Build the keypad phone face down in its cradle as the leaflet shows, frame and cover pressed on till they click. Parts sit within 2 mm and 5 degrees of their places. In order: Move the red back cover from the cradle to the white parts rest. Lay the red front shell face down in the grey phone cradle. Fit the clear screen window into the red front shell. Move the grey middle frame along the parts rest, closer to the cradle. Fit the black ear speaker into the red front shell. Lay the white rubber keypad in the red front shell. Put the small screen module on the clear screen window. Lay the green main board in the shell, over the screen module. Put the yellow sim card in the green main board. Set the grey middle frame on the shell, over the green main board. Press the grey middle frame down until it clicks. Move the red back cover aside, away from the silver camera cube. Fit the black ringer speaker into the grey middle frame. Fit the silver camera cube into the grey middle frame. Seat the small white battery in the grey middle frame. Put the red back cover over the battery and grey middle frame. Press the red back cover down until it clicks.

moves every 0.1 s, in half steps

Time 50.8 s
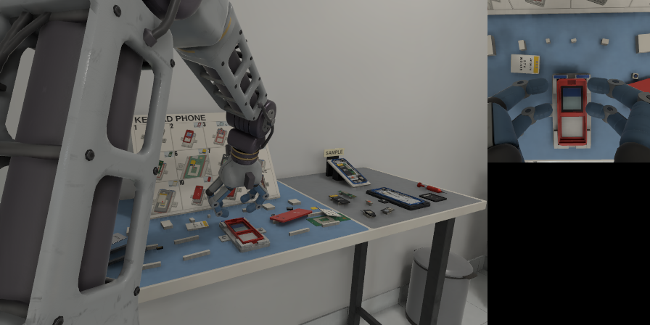C513 R493564415484593534591500542045t518468633i518529630m482529630r482471630e476471311

R467500482501488494500t500504499i500495500m500495500r500505500
R441500470503468480500t500507497i500493500m500493500r500507500
R425502461503446469500t500510499i500490500m500490500r500510500
R421502456504428463500t500510499i500493500m500495500r500505500
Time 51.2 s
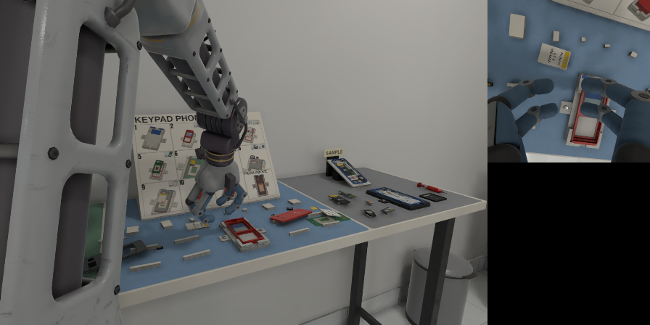C513 R481565408490594533574485565028t518477631i518521630m482521631r482479631e471469304

R429506458504418460500t500509500i500495500m500495500r500505500
R440506460503412462500t500496500i500499500m500499500r500501500
R449506461502412463500t500497499i500495498m500494498r500506498
R458506462501412465500t500498500i500498500m500498500r500502500
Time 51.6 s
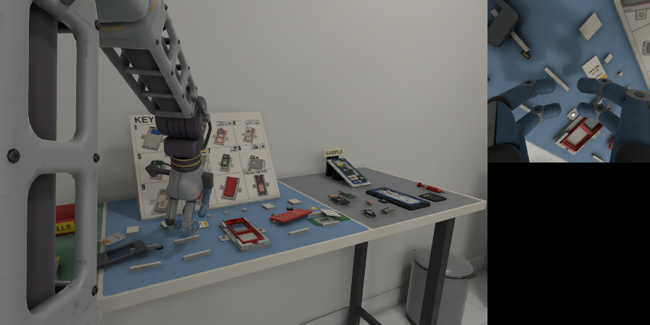C513 R469566400497595531515470594023t518478630i518517630m482517630r482483630e467467296

R461506464499412467500t500505500m500498500r500502500
R467506466497410470500t500502501
R471506468495410471500t500503499i500496499m500496499r500504499
R477504469491410473500t500502500i500499500m500500501r500500501
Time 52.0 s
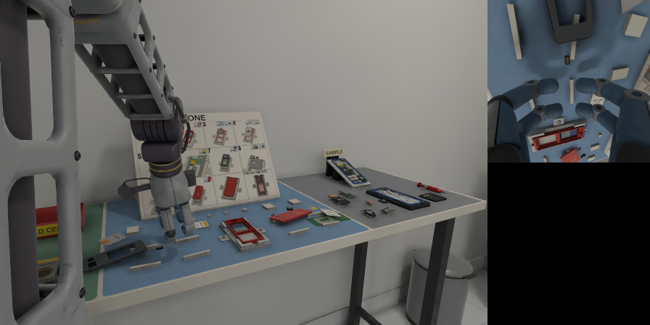C513 R462567393500596528449476583017t518482630i518515630m482515630r482485630e465466291

R482504472488408474500i500499500m500499500r500501500
R487502475484408476500t500502501i500502501m500501501r500499501
R488500478481410477500m500501500r500499500
R490498482477410481500
